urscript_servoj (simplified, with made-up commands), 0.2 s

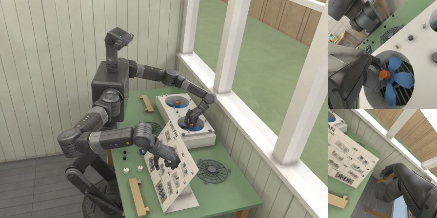R joints 88 111 -68 104 108 -74 -21, 291 -550 1147, 0 0 -100, 97 25 0, 47, tips 15 16 124, 24 77 126, 6 77 125, -10 40 66, -22 39 59. L joints 76 14 -88 45 108 -104 -131, 484 121 896, 0 0 -100, 96 28 0, 23, tips 14 -28 124, 24 -66 125, 6 -65 124, -10 -43 56, -22 -42 51. Torso joints 352. Base. Camera 229 -1436 2006, 4 84 -54, 100 0 6
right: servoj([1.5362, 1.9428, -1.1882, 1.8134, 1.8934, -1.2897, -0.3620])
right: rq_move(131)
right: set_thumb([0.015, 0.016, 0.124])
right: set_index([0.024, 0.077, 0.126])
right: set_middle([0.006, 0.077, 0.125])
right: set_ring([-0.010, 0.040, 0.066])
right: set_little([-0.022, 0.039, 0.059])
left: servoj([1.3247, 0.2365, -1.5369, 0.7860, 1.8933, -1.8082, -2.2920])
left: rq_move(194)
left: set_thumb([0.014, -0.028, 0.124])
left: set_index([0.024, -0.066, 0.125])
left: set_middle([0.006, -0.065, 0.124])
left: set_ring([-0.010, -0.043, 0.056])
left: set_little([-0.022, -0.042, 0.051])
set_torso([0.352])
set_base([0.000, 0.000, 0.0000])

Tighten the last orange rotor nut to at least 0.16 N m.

right: servoj([1.5363, 1.9428, -1.1879, 1.8143, 1.8930, -1.2897, -0.3611])
right: rq_move(130)
right: set_ring([-0.010, 0.040, 0.065])
right: set_little([-0.021, 0.039, 0.059])
left: servoj([1.3238, 0.2447, -1.5347, 0.7924, 1.8942, -1.8065, -2.2863])
left: rq_move(191)
left: set_thumb([0.014, -0.027, 0.124])
left: set_index([0.024, -0.067, 0.125])
left: set_middle([0.006, -0.066, 0.124])
left: set_ring([-0.010, -0.042, 0.056])
left: set_little([-0.022, -0.041, 0.051])
set_base([0.000, 0.000, -0.0001])
